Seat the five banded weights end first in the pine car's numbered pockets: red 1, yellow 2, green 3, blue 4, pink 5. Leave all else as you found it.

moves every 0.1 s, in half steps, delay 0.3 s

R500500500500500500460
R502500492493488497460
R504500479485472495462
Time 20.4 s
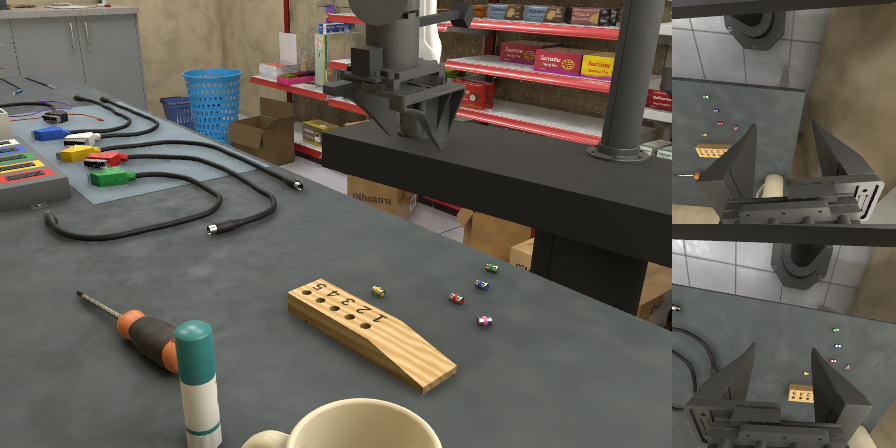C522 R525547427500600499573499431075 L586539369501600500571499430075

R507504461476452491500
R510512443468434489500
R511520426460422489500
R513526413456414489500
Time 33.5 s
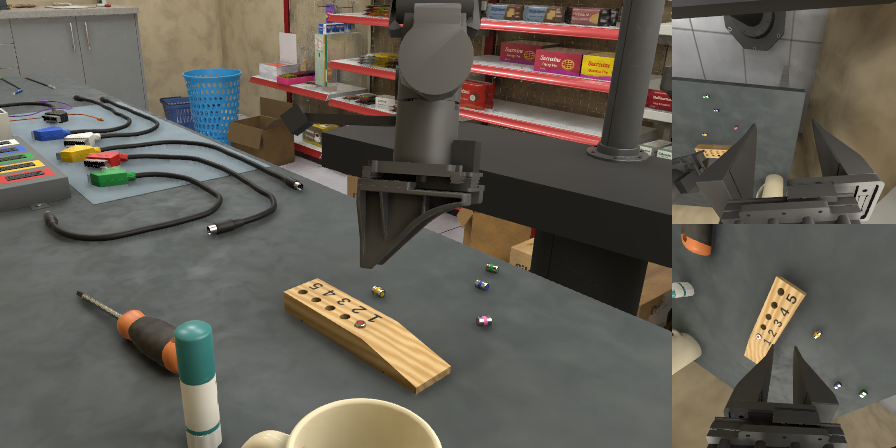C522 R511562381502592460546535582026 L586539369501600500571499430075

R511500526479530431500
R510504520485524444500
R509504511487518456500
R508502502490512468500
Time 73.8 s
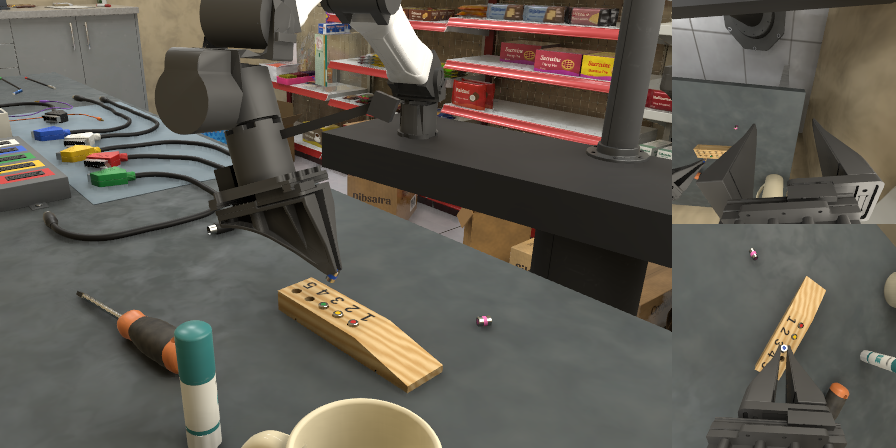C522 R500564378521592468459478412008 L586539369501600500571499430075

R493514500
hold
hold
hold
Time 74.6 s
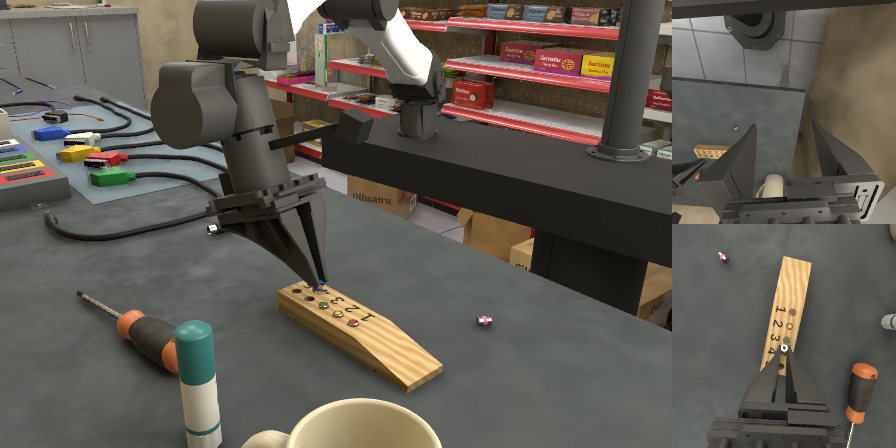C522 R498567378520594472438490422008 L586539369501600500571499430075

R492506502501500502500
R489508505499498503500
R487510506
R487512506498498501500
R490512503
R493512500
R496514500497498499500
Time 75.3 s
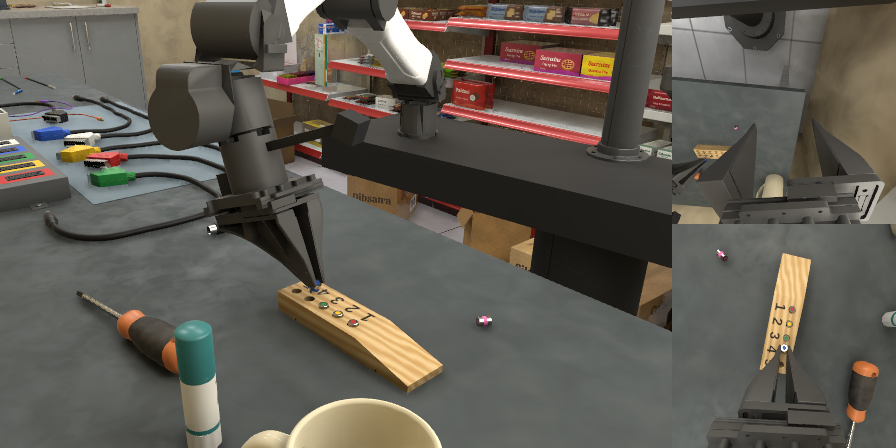C522 R496568378520594472438490422008 L586539369501600500571499430075

R500516500
R505514497498498497500
R510506489495498496500
R510494482487496494500
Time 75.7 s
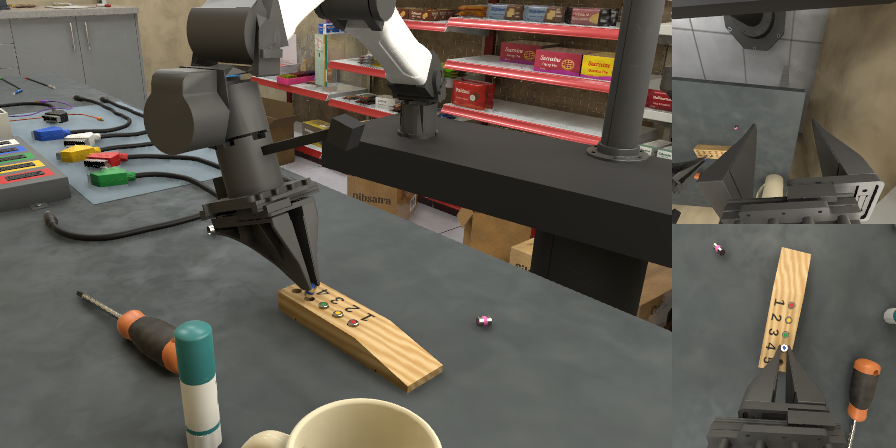C522 R495570379520594472438490422008 L586539369501600500571499430075

R508484479479494489500
R507482481472492482500
R503482486468492478500
R503488493466492471500
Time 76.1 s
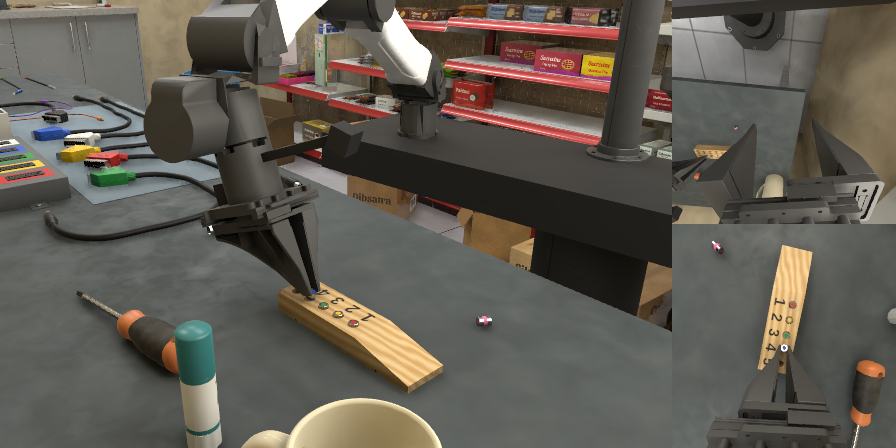C522 R496570378523592469438489422008 L586539369501600500571499430075

R502496499467492469500
R500502504472494473500
R500508507477496477500
R501508506482496483500
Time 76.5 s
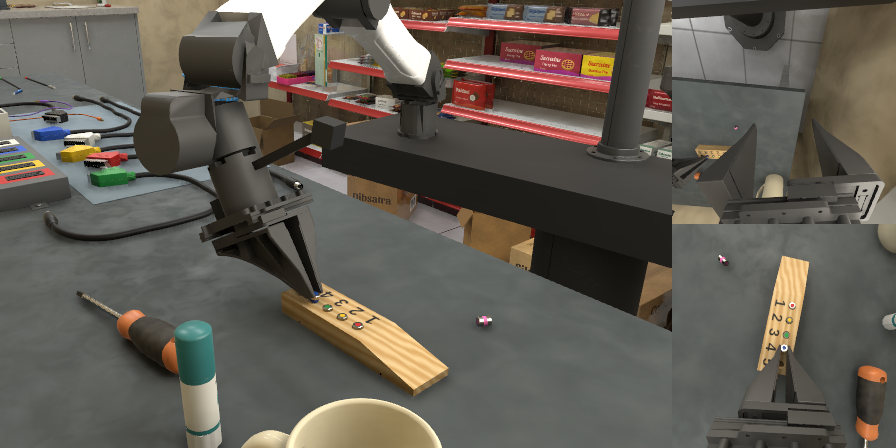C522 R496570378534586461438489422008 L586539369501600500571499430075

hold
hold
hold
hold
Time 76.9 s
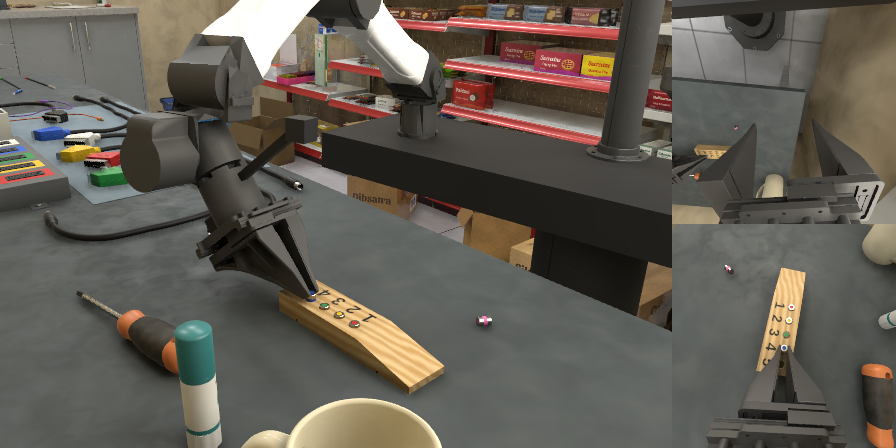C522 R496571380542578454437489423008 L586539369501600500571499430075

R502502499497498499509
hold
hold
hold
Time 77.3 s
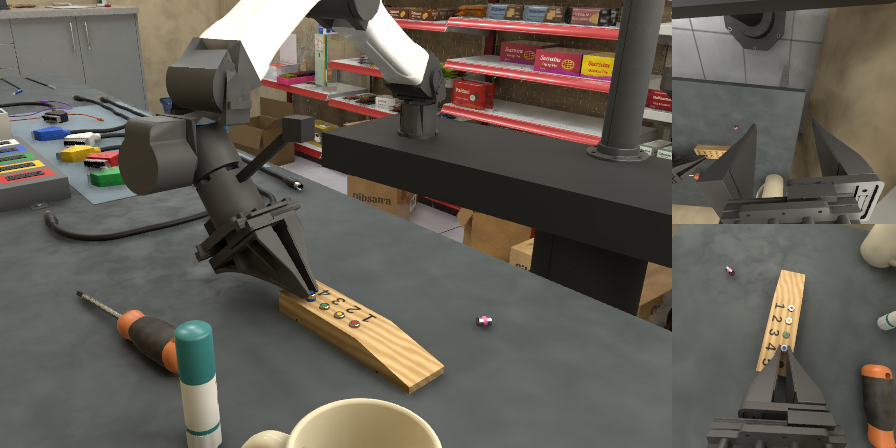C522 R496571380543577453438488423017 L586539369501600500571499430075

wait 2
R506500513511494510500 L521492499502496499500
R512494523525488522500 L546484498502490496500
R522482524534480540500 L579474494502480496500
R536472520538472554509 L604468493502472496500
R551472518538466563500 L607468496502468499500
R558478519540462569500 L596472500502472499500
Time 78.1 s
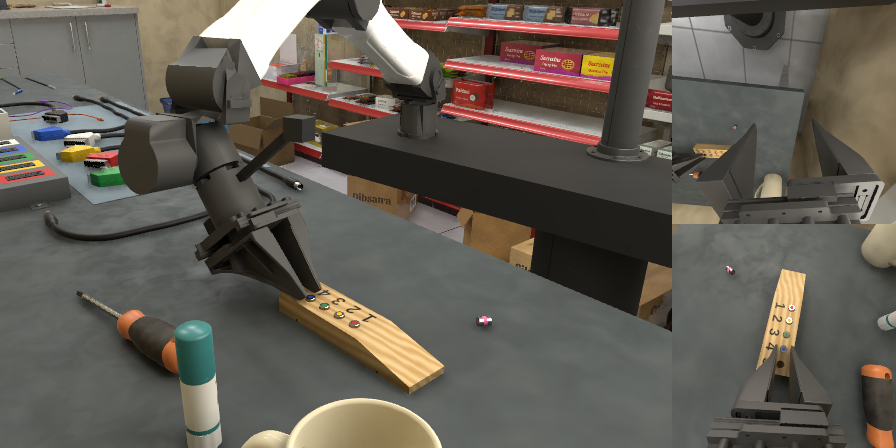C522 R497570380541580456440488421017 L589538369501600499574499432075

R564490520540460574500 L570482504502480499500
R564498520540458577500 L546490507503488498500
R564504520536458579500 L526496508
R563508518534458580500
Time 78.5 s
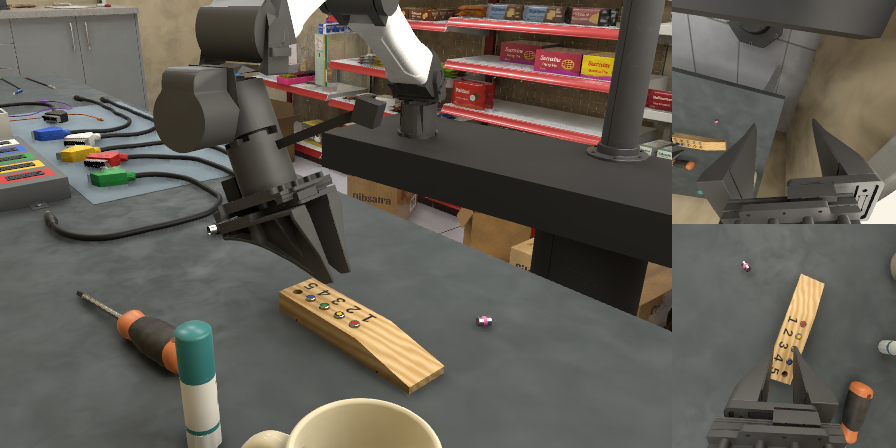C522 R508564378519595474460484410026 L604533367500600499585499447075

R562508514530458580500 L508498505
R559504509524458582500
R560502503519458582500
R561502500514458578500
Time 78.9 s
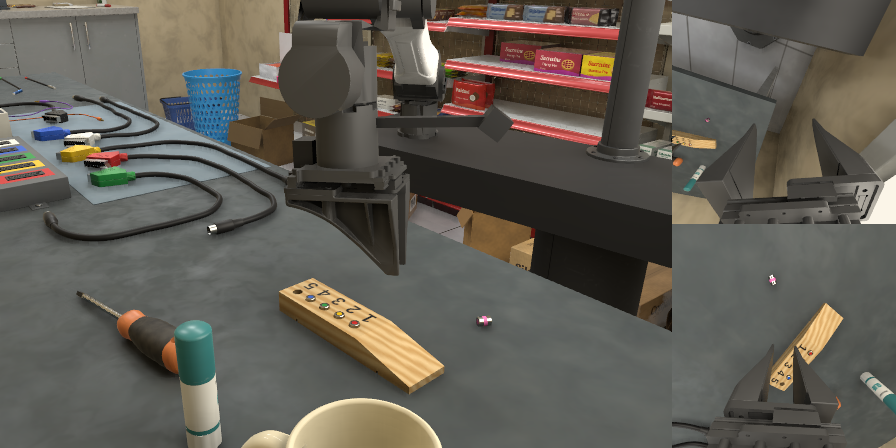C522 R522563377489598486486485402026 L607533368501600499587499450075

R559506497510460571500
R552508497506464564500
R537510496503472552500
R524512493502478541500
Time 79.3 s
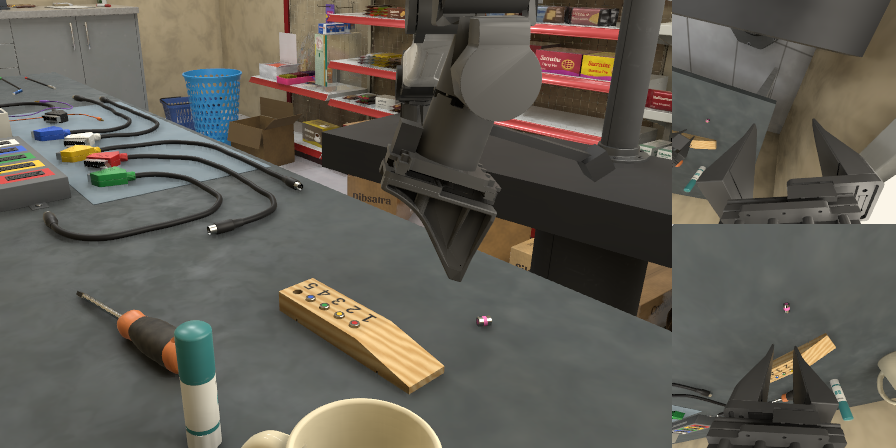C522 R534563376463592486509489401026 L607533368501600500586499450075

R508512493502486529500
R500510496501490521500
hold
hold
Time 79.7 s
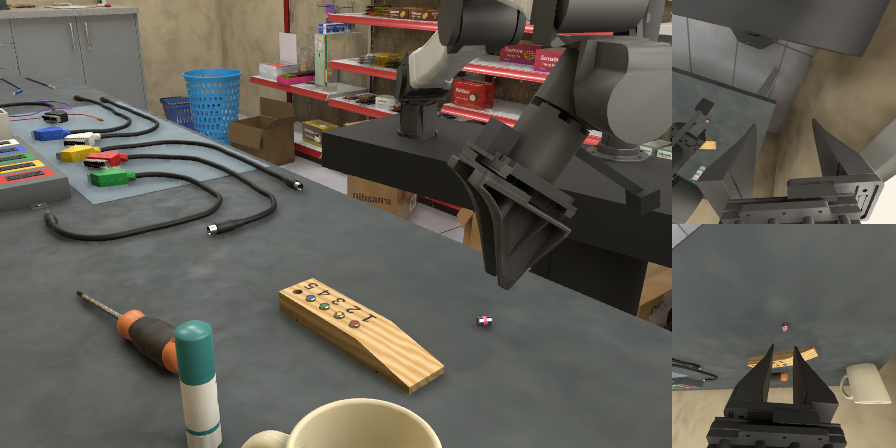C522 R542565376445582481526495403026 L608533368501600500586499450075

hold
hold
hold
hold
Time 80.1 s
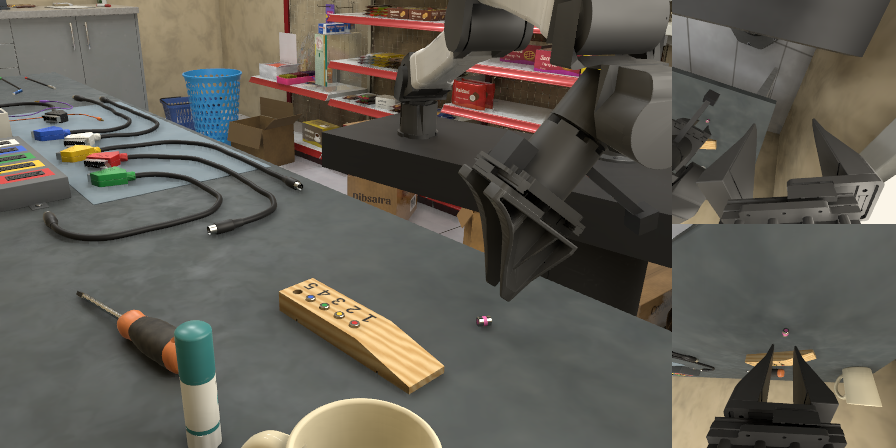C522 R542567376441578480529498404026 L608533368501600500586499450075

hold
R490496492494502509500
R484500486489506516500
R483504484486506520500
R490510483483506522500
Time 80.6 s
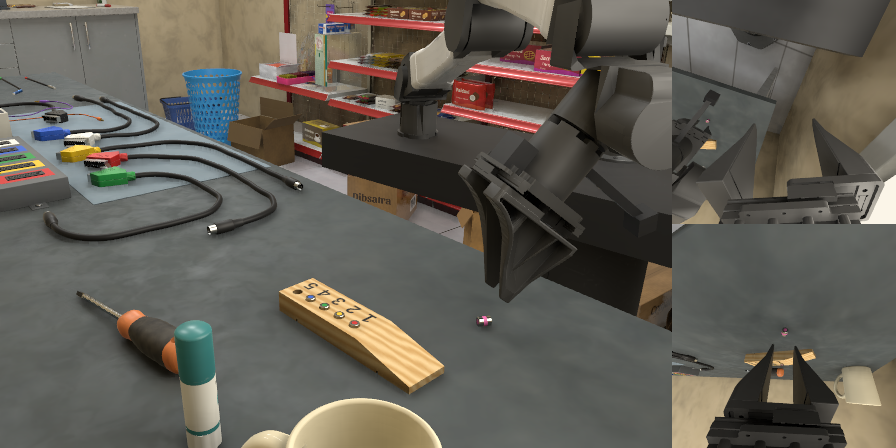C522 R542567376440578480529498404026 L608533368501600500586499450075

R493520488486504520500
R495524491489504516500
R495518491
R495514491491504508500
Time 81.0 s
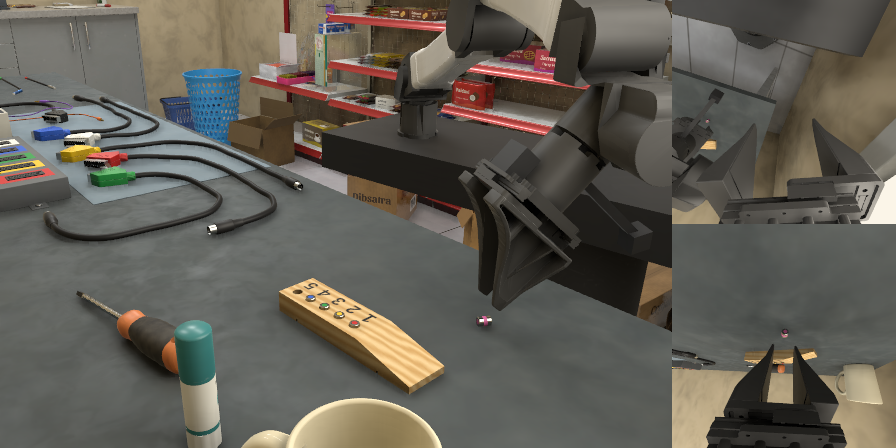C522 R541570376434572479528498404026 L608533368501600500586499450075

R496510493494502506500
R498504492
hold
hold
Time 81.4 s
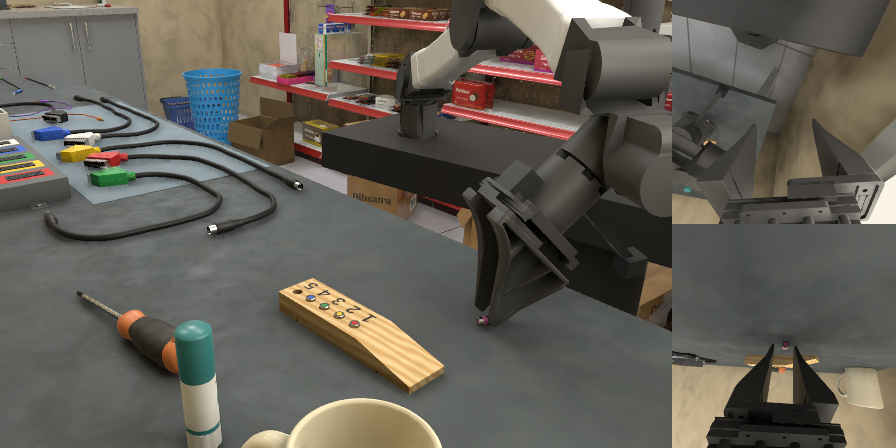C522 R541574376431569479527497404026 L608533368501600500586499450075

hold
R498500497
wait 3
R498502497
R500504496
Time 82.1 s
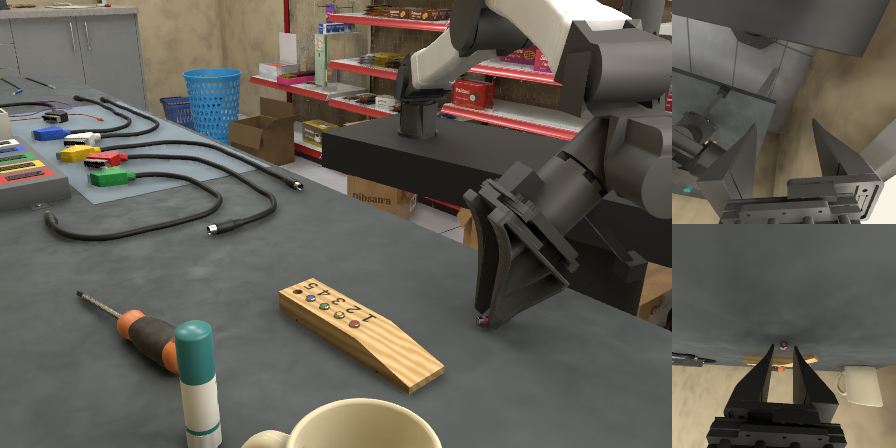C522 R541574375431569478527496404026 L608533368501600500586499450075

R500506496
R499508498497502502495
hold
R499504498497502502495
hold
R502502499499500498495
hold
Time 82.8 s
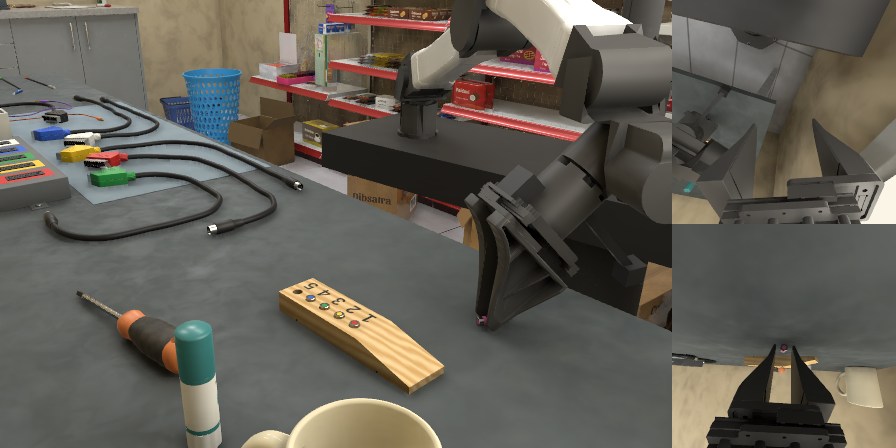C522 R541575375430568478527496404017 L608533368501600500586499450075

R501502497499500498497
hold
R502502499499500498497
hold
